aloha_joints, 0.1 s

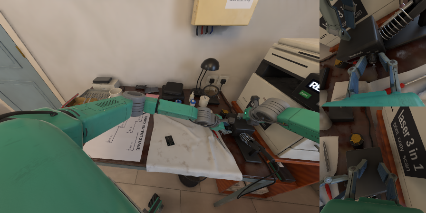R joints 86 16 78 71 58 52 60, 728 -89 91, 61 11 -78, 17 -98 0, 30. L joints 67 18 92 78 42 27 12, 655 -37 40, 57 -62 -54, -82 -49 -30, 33. Torso joints 268. Base. Head 36 40. Camera 112 50 531, 62 45 -65, 59 -81 0
[1.161, 0.319, 1.602, 1.369, 0.724, 0.463, 0.209, 0.29, 1.510, 0.285, 1.360, 1.234, 1.004, 0.910, 1.044, 0.26, 0.268, 0.000, 0.000, 0.000, 0.629, 0.699]

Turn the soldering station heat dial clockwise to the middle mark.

[1.166, 0.317, 1.596, 1.363, 0.740, 0.457, 0.201, 0.29, 1.503, 0.280, 1.357, 1.223, 1.007, 0.905, 1.038, 0.26, 0.268, 0.000, 0.000, 0.000, 0.627, 0.699]
